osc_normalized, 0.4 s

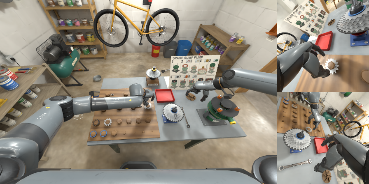R 504 -357 208, 0 -1 -100, 61 80 -1, 50, tips 16 1 124, 28 91 125, 6 44 75, -13 40 66. L 550 -74 82, 1 1 -100, -67 74 0, 34, tips 17 -12 123, 27 -81 125, 6 -44 75, -13 -41 66. Base. Head 0 50. Camera 127 0 706, 64 0 -77, 0 -100 0

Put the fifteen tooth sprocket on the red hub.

[0.000, 0.000, 0.000, 0.000, 0.000, 0.000, -0.04, 0.000, 0.000, 0.000, 0.000, 0.000, 0.000, 0.000, 0.000, 0.000, 0.000, 0.000, 0.000, -0.016, -0.008, -0.156, 0.000, 0.000, 0.000, 0.29, 0.000, 0.000, 0.000, 0.000, 0.000, 0.000, 0.000, 0.000, 0.000, 0.000, 0.000, 0.000, 0.000, 0.000, 0.000, 0.000, 0.000]
